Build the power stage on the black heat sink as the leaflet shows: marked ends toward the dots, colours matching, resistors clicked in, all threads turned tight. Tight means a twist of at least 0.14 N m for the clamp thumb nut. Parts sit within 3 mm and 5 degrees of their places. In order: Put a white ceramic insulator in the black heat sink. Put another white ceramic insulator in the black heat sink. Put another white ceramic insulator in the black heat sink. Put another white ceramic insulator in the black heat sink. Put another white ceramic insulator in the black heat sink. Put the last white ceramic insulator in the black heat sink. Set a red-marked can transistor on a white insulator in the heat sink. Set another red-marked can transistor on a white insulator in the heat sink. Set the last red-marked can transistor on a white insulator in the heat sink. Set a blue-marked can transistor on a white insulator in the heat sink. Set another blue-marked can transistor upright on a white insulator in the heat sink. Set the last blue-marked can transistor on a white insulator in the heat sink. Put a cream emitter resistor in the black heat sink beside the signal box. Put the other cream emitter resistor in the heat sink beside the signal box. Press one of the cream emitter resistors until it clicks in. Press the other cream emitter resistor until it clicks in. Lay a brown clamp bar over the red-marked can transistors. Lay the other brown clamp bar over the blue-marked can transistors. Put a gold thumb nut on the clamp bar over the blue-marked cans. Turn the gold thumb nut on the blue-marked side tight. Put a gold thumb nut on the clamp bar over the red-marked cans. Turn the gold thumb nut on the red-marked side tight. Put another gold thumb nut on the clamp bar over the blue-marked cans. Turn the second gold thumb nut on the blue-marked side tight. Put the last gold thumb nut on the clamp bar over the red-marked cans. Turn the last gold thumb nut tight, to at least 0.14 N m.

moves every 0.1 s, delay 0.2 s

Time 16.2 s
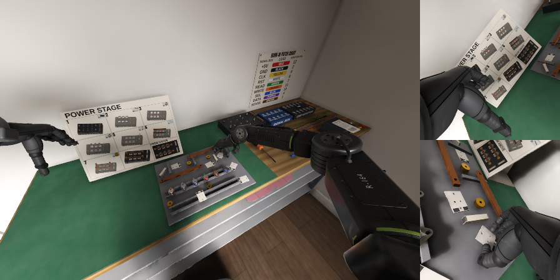C541 R514632376499600500413499549015t514519591i514556591m505536562r492534555l482533550e579563312 L406563311500600500513500401081t513510603i518411604m503410605r489410602l476412586e371544227

Rt501505498i501495498m500500497r500500497l501500498
hold
Rt500506498i501493498m500500497l501500498
Rm500500497r500500498l501500498
Rr500500498
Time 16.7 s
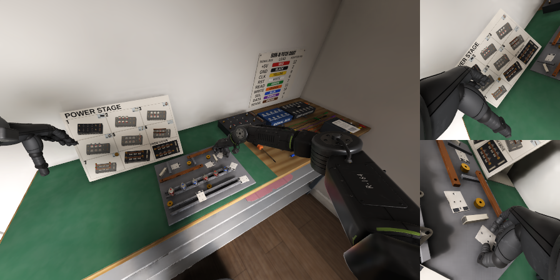C541 R514632376499600500413499549014t515520591i514557591m505537559r492534553l482533548e579563312 L406563311500600500513500401081t513510603i518411604m503410605r489410602l476412586e371544227

hold
Rm500500497r500500498l500500498
hold
R501498499
R501495499m500501498r500501498l500500498
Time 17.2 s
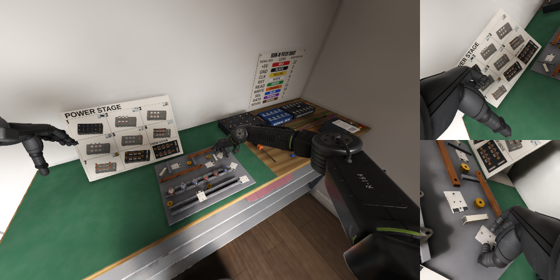C541 R514632376499600500413499549014t514520591i514557592m505537555r492533550l482533545e579563312 L406563311500600500513500401081t513510603i518411604m503410605r489410602l476412586e371544227

R501489499
R501483499
R501475499
R501467499r500501499l500501499e504481500
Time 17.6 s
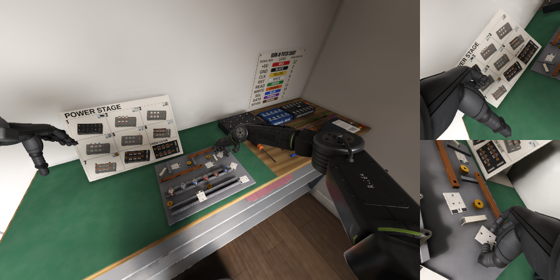C541 R514629376499600500413500549015t514520591i514557592m505538553r492534548l482533544e580561311 L406563311500600500513499401081t513510603i518411604m503410605r489410602l476412586e371544227

R500460499e504478500
R501457499e504476499
R501459498
R501465499r499501499l500501500
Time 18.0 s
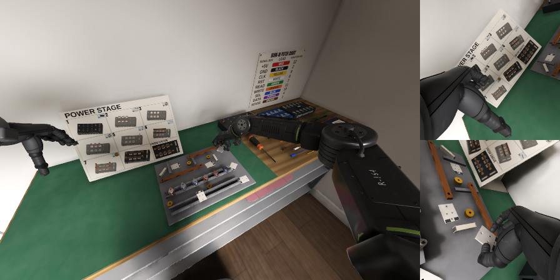C541 R514617376499600500413499549015t514520591i514557592m505538553r492535547l482534543e582554311 L406563311500600500513500401081t513510603i518411604m503410605r489410602l476412586e371544227

R501475498
R501486499
hold
hold
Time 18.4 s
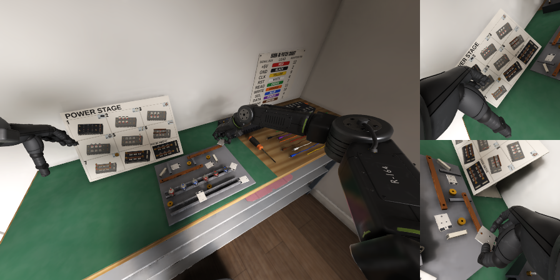C541 R514608376499600500413499549015t514520591i514557592m505538553r491536547l482535543e583550310 L406563311500600500513500401081t513510603i518411604m503410605r489410602l476412586e371544227

hold
hold
B499497504
B498491513
B497483523
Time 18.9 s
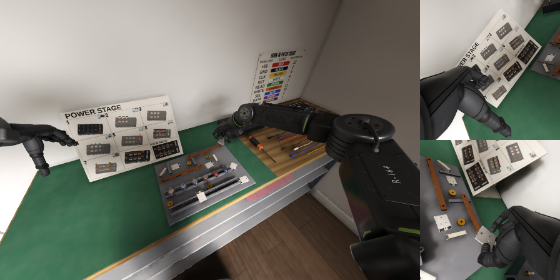C541 R514608376499600500413500549015t514520591i514557592m505538553r491536547l482535543e583550310 L406563311500600500513499401081t513510603i518411604m503410605r489410602l476412586e371544227

B495475532
B494468541
B493462549
B492456556
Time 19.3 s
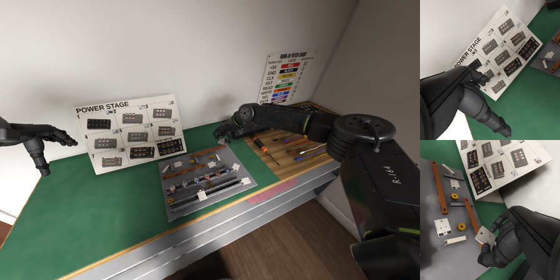C541 R515608376499600500413500549015t514520591i514557592m505538553r491536547l482535543e584550310 L406563311500600500513500401081t513510603i518411604m503410605r489410602l476412586e371544227

B492452563
B492448568
B491444573
B491441576
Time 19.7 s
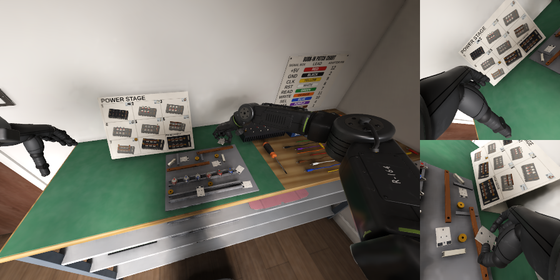C540 R514608376499600500413500549015t514520591i514557592m505538553r491536547l482535543e583550311 L406563311500600500513500401081t513510603i518411604m503410605r489410602l476412586e371544227

B491440578
B490439579
B490439580
B491439579
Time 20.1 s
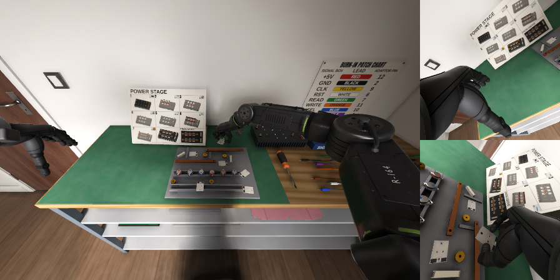C541 R514608376499600500413499549015t514520591i514557592m505538553r491536547l482535543e583550311 L406563311500600500513500401081t513510603i518411604m503410605r489410602l476412586e371544227

B491441576
B491444572
B492448568
B492452563
